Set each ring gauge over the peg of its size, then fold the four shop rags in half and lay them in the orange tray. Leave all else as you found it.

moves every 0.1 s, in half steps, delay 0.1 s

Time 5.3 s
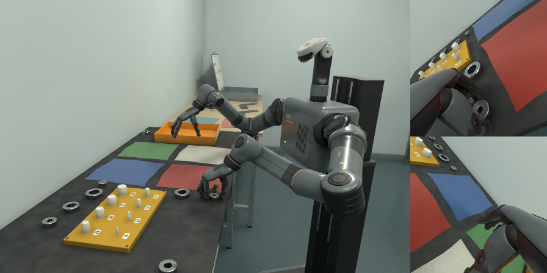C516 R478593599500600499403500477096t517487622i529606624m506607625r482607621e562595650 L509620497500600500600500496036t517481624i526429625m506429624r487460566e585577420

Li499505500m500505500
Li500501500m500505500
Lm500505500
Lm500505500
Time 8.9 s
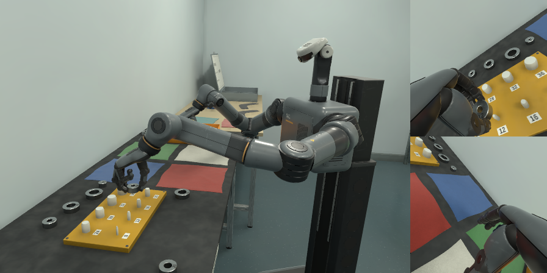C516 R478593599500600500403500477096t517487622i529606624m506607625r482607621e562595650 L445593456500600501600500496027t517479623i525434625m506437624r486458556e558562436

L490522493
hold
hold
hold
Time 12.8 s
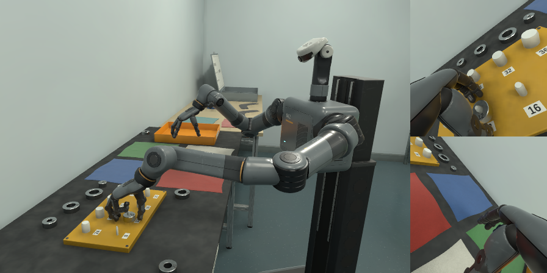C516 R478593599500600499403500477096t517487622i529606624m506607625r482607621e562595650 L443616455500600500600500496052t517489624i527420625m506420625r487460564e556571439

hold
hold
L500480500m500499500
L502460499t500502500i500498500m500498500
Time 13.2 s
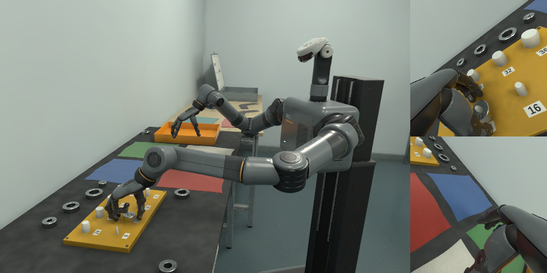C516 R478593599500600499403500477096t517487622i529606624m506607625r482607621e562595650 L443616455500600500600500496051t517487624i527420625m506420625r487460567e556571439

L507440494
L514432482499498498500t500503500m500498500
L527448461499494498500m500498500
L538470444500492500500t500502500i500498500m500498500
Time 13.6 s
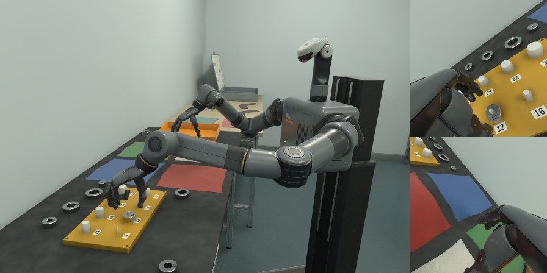C516 R478593599500600499403500477096t517487622i529606624m506607625r482607621e562595650 L445603453500600500600500498055t517489624i527418625m506418625r487460567e557567437

L546488433500490500500e547490454
L547492431500490500500t500502500i500498500m500498500
L548494433499490498500
L548496433499490498500t500502500i500498500m500498500
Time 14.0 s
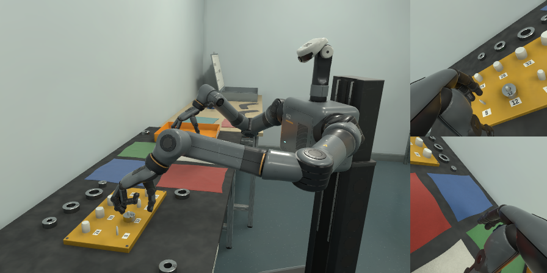C516 R478593599500600499403500477096t517487622i529606624m506607625r482607621e562595650 L455600438500600500600500505058t517491624i527416625m506416625r487460567e567564428

L546496433500490500500
L547494431500490500500t500502500m500498500
L548494433501490498500
L548494433501490498500t500502500i500498500m500498500
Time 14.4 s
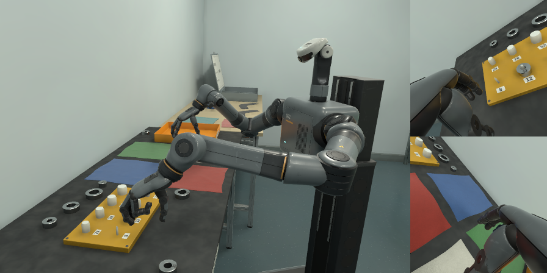C516 R478593599500600499403500477096t517487622i529606624m506607625r482607621e562595650 L465599424500600499599500513062t516492624i527414625m506414625r487460567e578563421

L548494433500490500500
L546496433500490500500e547478481
L542506441500492500500m500499500e539482485
L534516451500494500500
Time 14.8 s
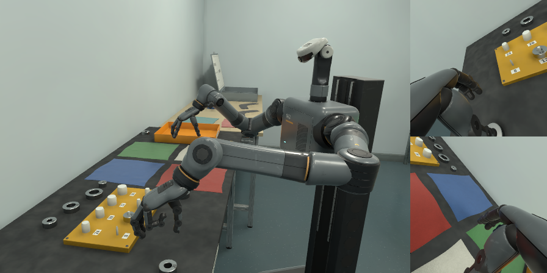C516 R478593599500600499403500477096t517487622i529606624m506607625r482607621e562595650 L475598409500600500598500520065t516494624i527413625m506413625r487460567e588560416

L520526474
L506528492
L500518500
L498508501
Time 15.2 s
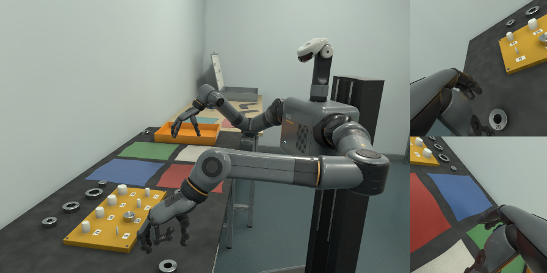C516 R478593599500600499403500477096t517487622i529606624m506607625r482607621e562595650 L479604404500600500598500522065t516494624i527413625m506412625r487460567e593560414

hold
hold
L501510502
L501524502500498500500t500499500i500501500m500502500
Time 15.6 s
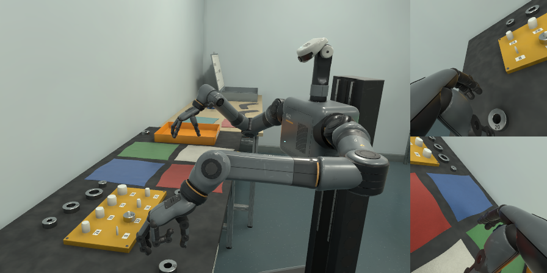C516 R478593599500600499403500477096t517487622i529606624m506607625r482607621e562595650 L479604404500600500598500522065t516494624i527413625m506412625r487460567e593561415

L501540502t501497500i500499500
L501548502t501492500i500502500m500504500r500500498
L502550501t501500500i500498500m500501500r500500501
L502542499t500495500i500502500m500503500r500500499
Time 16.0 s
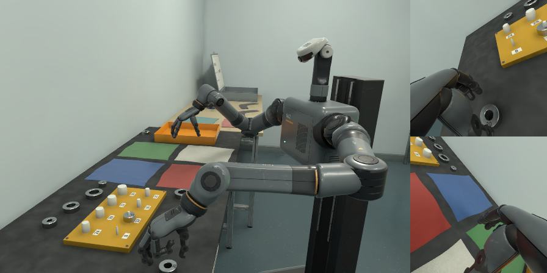C516 R478593599500600499403500477096t517487622i529606624m506607625r482607621e562595650 L479613405500600500597500523059t517490624i527413625m506415625r487460566e593563415

L500534500t500502500m500499500r500500501
L500524500m500499500
L500512500m500499500
hold
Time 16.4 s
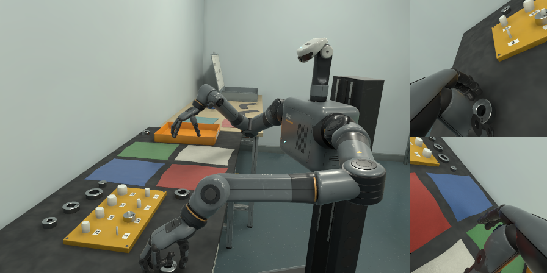C516 R478593599500600499403500477096t517487622i529606624m506607625r482607621e562595650 L479620405500600500597500523059t517490624i527414625m506415625r487460567e593566415

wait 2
Lt500495500i500503500m500505500
hold
Li500503500m500505500
Lt500496500i500504500m500505500
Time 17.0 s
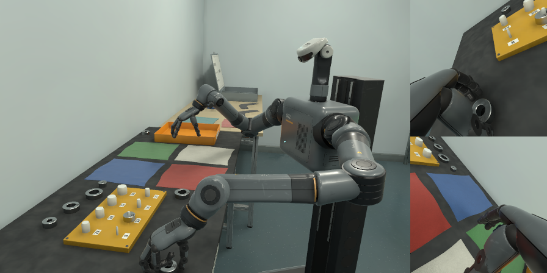C516 R478593599500600499403500477096t517487622i529606624m506607625r482607621e562595650 L479620405500600500597500523054t517488624i527417625m506418625r487460567e593567415

Lt500497500m500505500
Lt500497500i500505500m500505500
Lt500501500i500505500m500505500
Li499506500m500505500
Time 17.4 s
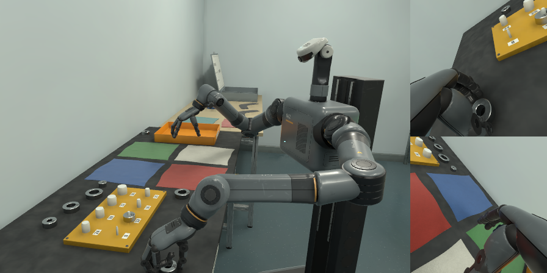C516 R478593599500600499403500477096t517487622i529606624m506607625r482607621e562595650 L479620405500600500597500523047t517485624i526421625m506424625r487460567e593567415

Li499506500m500505500
Li499507500m500505500
Li499507500m500505500
Li499507500m500505500
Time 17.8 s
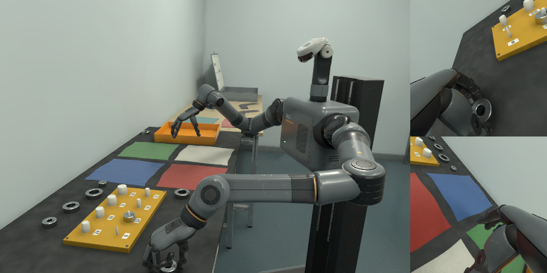C516 R478593599500600499403500477096t517487622i529606624m506607625r482607621e562595650 L479620405500600500597500523041t517486624i526428625m506430625r487460567e593567415

Li500502499m500505500
L502500501t500489499i500506498m500503499r500500499
Lt501479497i499509497m500505497r500500497
Lt502476495i499511497m500507496
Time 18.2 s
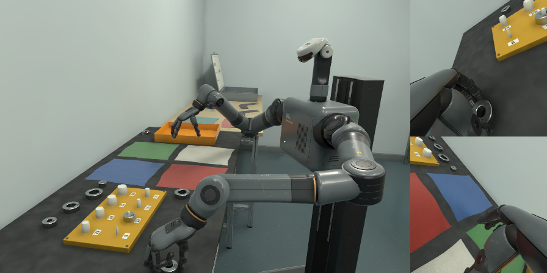C516 R478593599500600499403500477096t517487622i529606624m506607625r482607621e562595650 L479620405500600500597500523037t517486624i525432625m506433625r487460566e593567415

Lt502482497i499509498m500506497r500500497
Li499510498r500500497
Lr500500497
Lr500500497
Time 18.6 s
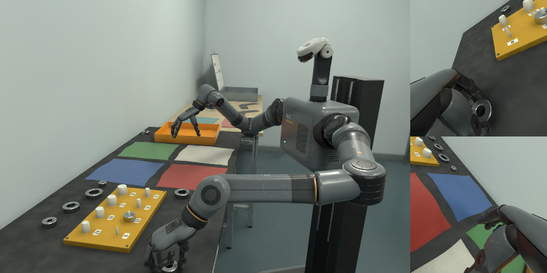C516 R478593599500600499403500477096t517487622i529606624m506607625r482607621e562595650 L479620405500600500597500523036t516484623i525431625m506433624r487460563e593567415

hold
L500488500r500499497
L500470500
L499446502t502482497i499511497m500507498r500499498
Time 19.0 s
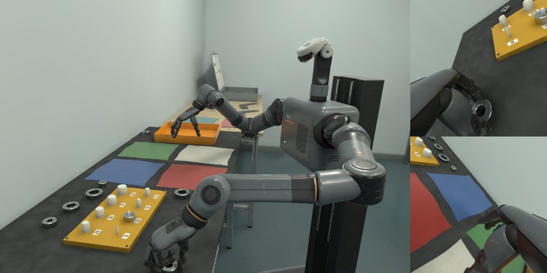C516 R478593599500600499403500477096t517487622i529606624m506607625r482607621e562595650 L479619405500600500597500523036t517484623i525431625m506433624r487460559e593566415

L498424509r500499498
L492426529500502500500t502479496i499512496m500508497
L484448554500506500500t503477495i499513496m500509496r500499499
L476470571500508500500t503476495m500510496e477492506
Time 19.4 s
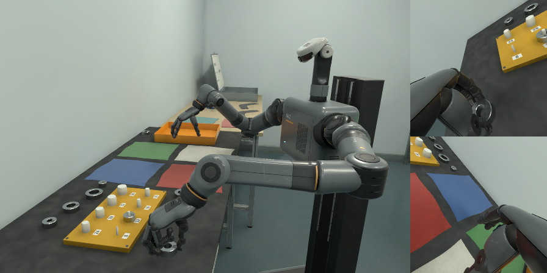C516 R478592599500600499403500477096t517487622i529606624m506607625r482607621e562595650 L478606408500600500598500522035t517484623i525432625m506433624r487458557e592562415

L472484580500508500500m500509497r500499500
L472492585500508500500
L472494585500510500500
L473492582500510500500
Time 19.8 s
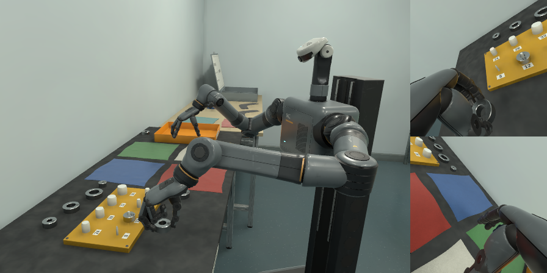C516 R478593599500600500403500477096t517487622i529606624m506607625r482607621e562595650 L472602424500600500599500516035t517484623i525432625m506433624r486457556e586562417

L474494584500508500500
L473494582500508500500
L473494582500508500500
L472492580500508500500
